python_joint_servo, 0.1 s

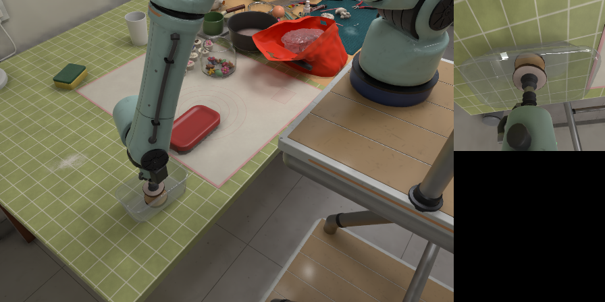R joints -60 60 1 100 -2 19 62, 584 376 797, 0 0 -100, 0 -100 0, 0. Camera 137 684 1455, 42 -55 -72, -80 -61 -1
arm.servo_j([-1.049, 1.056, 0.011, 1.753, -0.033, 0.333, 1.086])
arm.gripper.move(0.000)

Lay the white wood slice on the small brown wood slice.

arm.servo_j([-1.050, 1.103, 0.010, 1.731, -0.032, 0.304, 1.086])
